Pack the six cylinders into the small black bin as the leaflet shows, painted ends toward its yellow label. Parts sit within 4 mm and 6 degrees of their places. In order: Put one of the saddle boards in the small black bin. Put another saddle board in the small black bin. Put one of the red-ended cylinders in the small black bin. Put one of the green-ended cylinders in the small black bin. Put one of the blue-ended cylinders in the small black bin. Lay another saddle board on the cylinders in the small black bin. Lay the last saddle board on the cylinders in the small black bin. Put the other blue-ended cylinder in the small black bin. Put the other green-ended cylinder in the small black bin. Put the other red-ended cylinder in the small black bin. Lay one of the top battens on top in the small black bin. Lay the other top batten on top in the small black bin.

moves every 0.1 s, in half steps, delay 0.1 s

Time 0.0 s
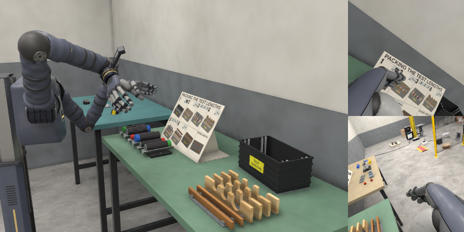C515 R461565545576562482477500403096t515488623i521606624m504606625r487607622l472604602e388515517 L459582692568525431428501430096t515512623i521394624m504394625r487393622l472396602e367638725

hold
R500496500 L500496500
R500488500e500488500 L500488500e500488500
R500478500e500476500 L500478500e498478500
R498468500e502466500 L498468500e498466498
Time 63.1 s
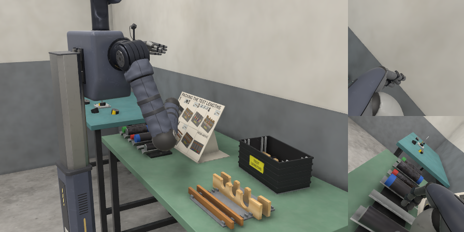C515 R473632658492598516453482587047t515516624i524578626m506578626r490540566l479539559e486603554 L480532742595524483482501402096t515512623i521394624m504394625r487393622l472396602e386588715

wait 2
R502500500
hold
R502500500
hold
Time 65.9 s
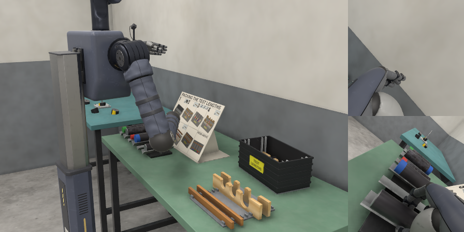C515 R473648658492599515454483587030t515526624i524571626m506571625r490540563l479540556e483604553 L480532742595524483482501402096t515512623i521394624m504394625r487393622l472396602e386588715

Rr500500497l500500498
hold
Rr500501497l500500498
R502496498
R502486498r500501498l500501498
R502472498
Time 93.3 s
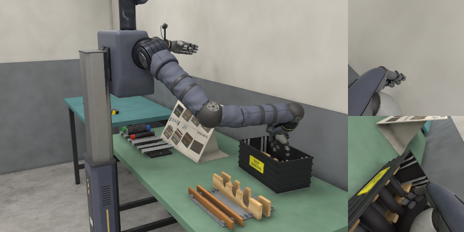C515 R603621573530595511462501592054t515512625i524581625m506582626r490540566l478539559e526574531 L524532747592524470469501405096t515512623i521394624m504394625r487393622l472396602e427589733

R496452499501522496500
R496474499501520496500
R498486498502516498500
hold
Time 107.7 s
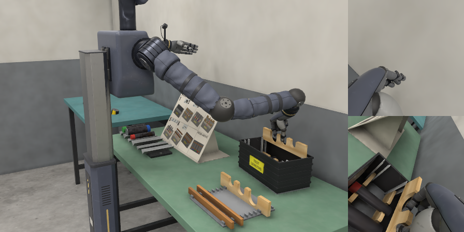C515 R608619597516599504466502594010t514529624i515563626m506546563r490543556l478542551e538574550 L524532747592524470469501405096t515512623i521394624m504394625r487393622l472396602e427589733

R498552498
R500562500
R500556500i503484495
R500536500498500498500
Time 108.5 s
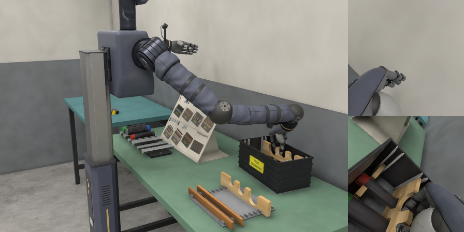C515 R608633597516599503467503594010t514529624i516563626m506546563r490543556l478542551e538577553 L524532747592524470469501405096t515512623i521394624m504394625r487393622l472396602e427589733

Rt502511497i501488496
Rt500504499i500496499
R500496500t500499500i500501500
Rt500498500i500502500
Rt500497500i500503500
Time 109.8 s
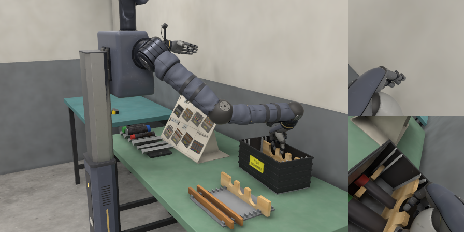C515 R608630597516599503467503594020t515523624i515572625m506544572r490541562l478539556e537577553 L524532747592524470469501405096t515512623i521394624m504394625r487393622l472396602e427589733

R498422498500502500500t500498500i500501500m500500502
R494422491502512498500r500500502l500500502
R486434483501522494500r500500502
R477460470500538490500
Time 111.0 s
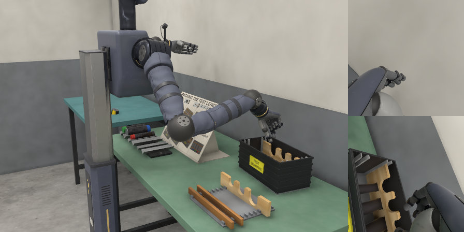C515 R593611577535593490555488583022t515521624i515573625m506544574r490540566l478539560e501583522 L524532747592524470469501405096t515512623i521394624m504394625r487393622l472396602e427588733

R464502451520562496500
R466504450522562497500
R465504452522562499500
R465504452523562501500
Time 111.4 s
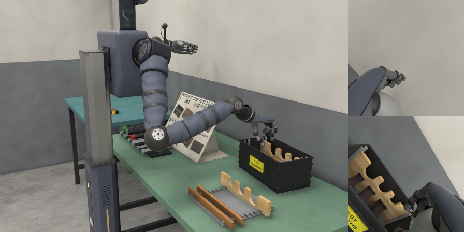C515 R585611565534593489587473542022t515521624i515573625m506544574r490540566l478539560e477597534 L524532747592524470469501405096t515512623i521394624m504394625r487393622l472396602e427588733

R465504452523562501500
R465504452523562503500
R465504454522562505500e473520555
R467504454523562509500e490506519
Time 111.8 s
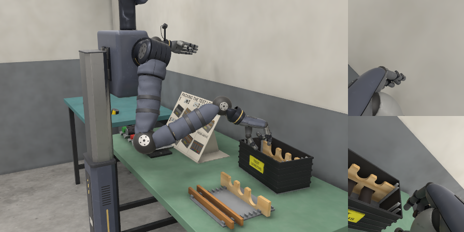C515 R577611554529595491595471494022t515521624i515573625m506544574r490540566l478539560e467604549 L524532747592524470469501405096t515512623i521394624m504394625r487393622l472396602e427588733

R469504454521562514500e504502501
R469506452520562516500e520506506
R469506454518564516500e530512524
R470518456516564519500e533510521
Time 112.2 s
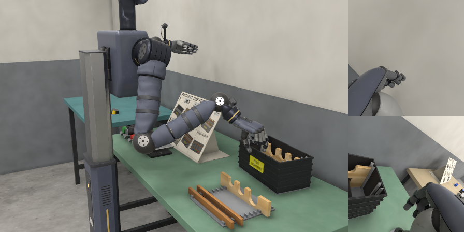C515 R569611543517598495584483448022t515521624i515573625m506544574r490540566l478539560e469605551 L524532747592524470469501405096t515512623i521394624m504394625r487393622l472396602e427589733

R470534457513562520500e529506510
R470556459510558518500e517506513
R474574465507550515500e505502503
R482580475505534511500e496498499
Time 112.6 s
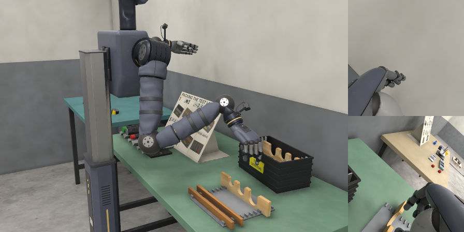C515 R563620535505600499558496419022t515521624i515573625m506544574r490540566l478539560e472606553 L524532747592524470469501405096t515512623i521394624m504394625r487393622l472396602e427589733

R491572486502520508500e492496492
R495550497501510504500e493494485
R498528500e494494483
R500514500e498496490
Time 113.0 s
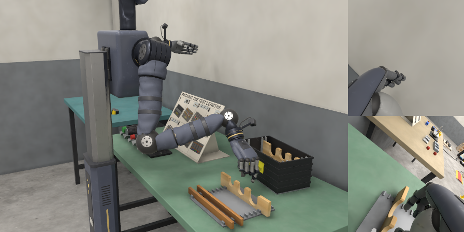C515 R561633532501600500547499412022t515521624i515573625m506544574r490540566l478539560e470605550 L524532747592524470469501405096t515512623i521394624m504394625r487393622l472396602e427589733

hold
hold
hold
R500504500
R502512500500500502500
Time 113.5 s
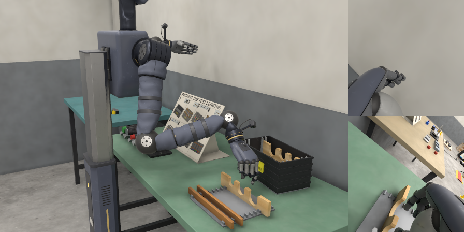C515 R561634532501600500547500412022t515521624i515573625m506544574r490540566l478539560e470604550 L524532747592524470469501405096t515512623i521394624m504394625r487393622l472396602e427589733

R500526500
R502536500
R500544498
R500540500
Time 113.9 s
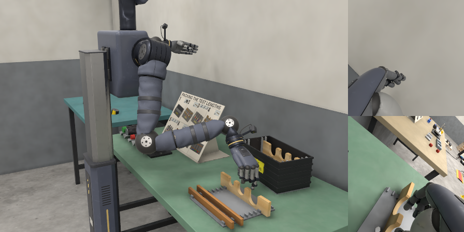C515 R562640532499600500547500412022t515521624i515573625m506544574r490540566l478539560e470605551 L524532747592524470469501405096t515512623i521394624m504394625r487393622l472396602e427589733

R498530500
R498518500
R500508500
R500502500
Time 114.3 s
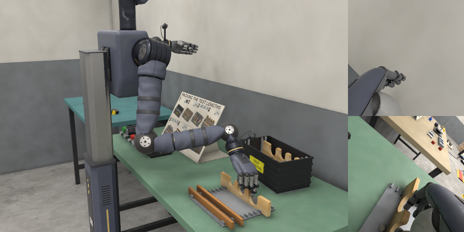C515 R561646532499600500547500412022t515521624i515573625m506544574r490540566l478539560e469605552 L524532747592524470469501405096t515512623i521394624m504394625r487393622l472396602e427589733

hold
R500500500t500503500i500496500
Rt500511500i500488500
hold
Rt500510500i501490500
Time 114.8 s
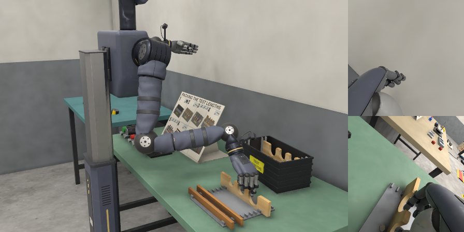C515 R561646532500600500547500412013t515527624i515566626m506544574r490540566l478539560e469605552 L524532747592524470469501405096t515512623i521394624m504394625r487393622l472396602e427589733

Rt501500500i501497499
Rt501506498i502492497m500500498r500500498l500501498
Rt501512496i502486495m500500497r500500497l501500497
Rt501514495l501501497
Rt501516495i502485495m500500497r500500497l501501497
Rm500500497r500500497
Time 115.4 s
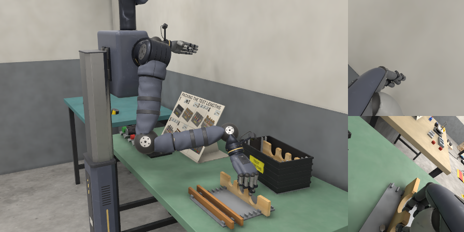C515 R561646532500600500547500412010t515529624i515563625m507544572r490540563l479539557e469605552 L524532747592524470469501405096t515512623i521394624m504394625r487393622l472396602e427589733

Rt501515496m500500497l500500498
Rm500500497r500500497l500500498
hold
R500498500m500500497r500501497l500501498
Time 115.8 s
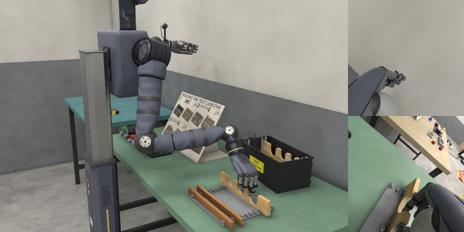C515 R561646532500600500547500412010t515529624i515563625m507544568r490540559l479540554e469605552 L524532747592524470469501405096t515512623i521394624m504394625r487393622l472396602e427589733

R500488500
R500474500m500500497l500501498
R500450500m500500497r499501498e507496486
R500426500e514494480
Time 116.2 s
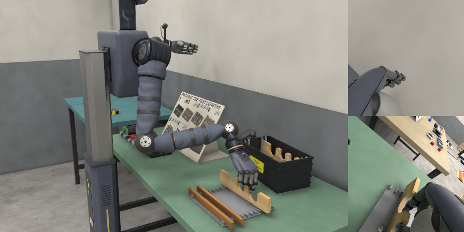C515 R561642532500600500547500412010t515529624i516563625m507544565r490541557l478541552e469605552 L524532747592524470469501405096t515512623i521394624m504394625r487393622l472396602e427589733

R501410496500496500500e519492475
R502404491500488500500e522488469
R504402483500474500500e516480453
R506404472500460500500e509470439
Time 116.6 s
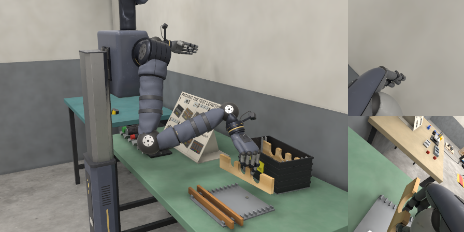C515 R562623531500600500552500415010t515529624i515563625m507544563r490542556l478541551e472603547 L524532747592524470469501405096t515512623i521394624m504394625r487393622l472396602e427589733

R508420461500446500500
R509438457498438498500
R510462455498436498500
R511482457500436498500
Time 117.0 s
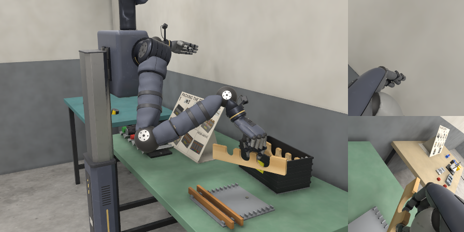C515 R564607523501600498582498443010t515529624i516563625m507544563r490542556l478541551e471596533 L524532747592524470469501405096t515512623i521394624m504394625r487393622l472396602e427588733

R509498457502434498500
R508504455502434498500
R510504453501436496500
R510504453501436496500
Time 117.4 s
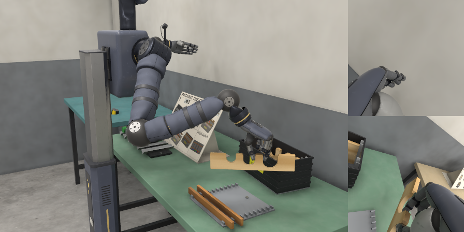C515 R566606513502600499599498489010t515529624i516563625m507544563r490542556l478541551e466587522 L524532747592524470469501405096t515512623i521394624m504394625r487393622l472396602e427589733

R510504455501436496500
R511502457502434498500
R511504457500434498500
R510504455500434498500
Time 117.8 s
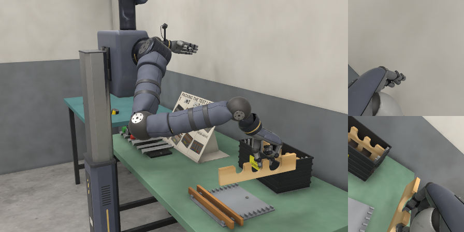C515 R568607504504600502593496536010t515529624i516563625m507544563r490542556l478541551e470578514 L523532747592524470469501405096t515512623i521394624m504394625r487393622l472396602e427589733

R510504455502434498500
R511502457502436498500
R510502461502442498500
R509502467500450500500
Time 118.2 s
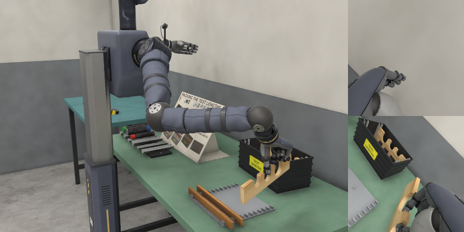C515 R571608494504600505566493575010t515529624i516563625m507544563r490542556l478541551e484569508 L524532747592524470469501405096t515512623i521394624m504394625r487393622l472396602e427588733

R505502476500464500500
R501502485500478500500
Rt503515496m500501500r500501500
R500500498498498500500
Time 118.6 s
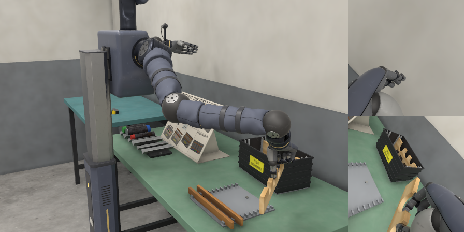C515 R572609490503600507547492588010t515529624i516563625m507544563r490542556l478541551e497561506 L524532747592524470469501405096t515512623i521394624m504394625r487393622l472396602e427588733

hold
hold
hold
B499500503
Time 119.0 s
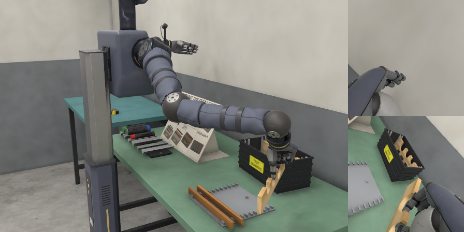C515 R572609490503600506546493588010t516529624i515563625m507545563r490543556l478541551e497561506 L524532747592524470469501405096t515512623i521394624m504394625r487393622l472396602e427588733

B495500510
R498498500 B490500521
R496496501 B484499533
R497496503 L492498500 B478499543
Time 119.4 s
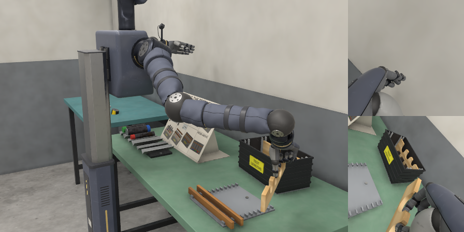C515 R575609494503600506543493590010t516529624i516563625m507545563r490543556l478541551e499561507 L517532749593525474473501404096t515512623i521394624m504394625r487393622l472396602e422588732

Rt500516496 B473499552
R498498500 L494498499 B469498560
R500498500500498500500 L496498499 B466498568
B463498572
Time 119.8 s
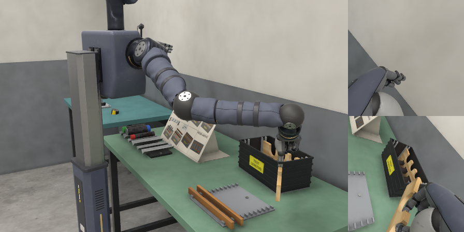C515 R583609513502600507527493596010t515529624i515563625m507545563r490543556l478541551e506561512 L483532754596524489489501401096t515512623i521394624m504394625r487393622l472396602e396588723

R500500500 B461497575
L498498498 B460497580
B459497580
B459497578
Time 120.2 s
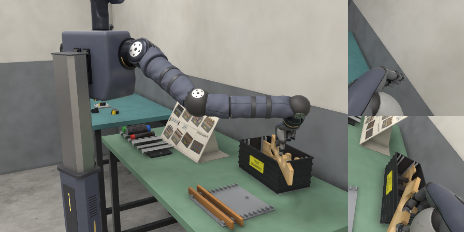C515 R590608544500600507501493600010t515529624i515563625m507545563r490543556l478541551e517561525 L431532751596524515515501401096t515512623i521394624m504394625r487393622l472396602e351588695

B460497576
B463497572
B466497566
B469498559
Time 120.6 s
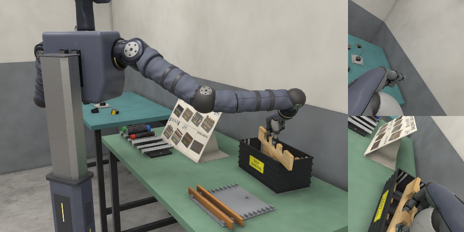C515 R590608571498600507479493598010t515529624i515563625m507545563r490543556l478541551e522561536 L388532738590524535536501407096t515512623i521394624m504394625r487393622l472396602e323588666

B473498551
R502500498 B478499542
L504500501 B483499533
B488499522
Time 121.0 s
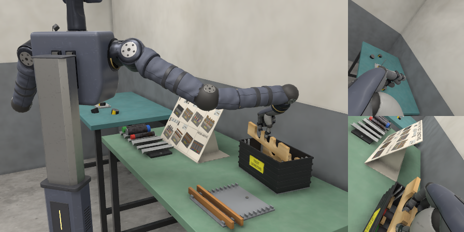C515 R587608585498600507467493594010t515529624i515563625m507545563r490543556l478541551e524561542 L367532726585524546547501412096t515512623i521394624m504394625r487393622l472396602e312588649

B494499512
R502500500500502500500 L503502505
hold
R500500500
